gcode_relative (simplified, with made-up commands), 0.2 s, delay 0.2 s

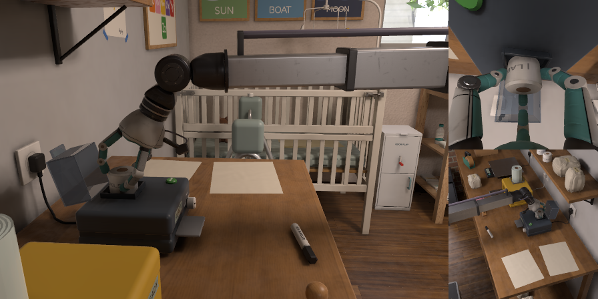R 1005 110 129, 50 5 -86, 31 92 24, 55, tips 0 -38 146, 33 19 146, -26 15 146. Camera 722 811 408, 8 -95 -30, -100 -8 -1

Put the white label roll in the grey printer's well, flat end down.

G91 G1 X0.0 Y0.0 Z0.0 A0.0 B0.0 C0.0 S57.6
M100 (thumb) 0.0 -8.0 1.5
M100 (index) 8.0 6.6 1.6
M100 (middle) -4.0 2.0 1.0
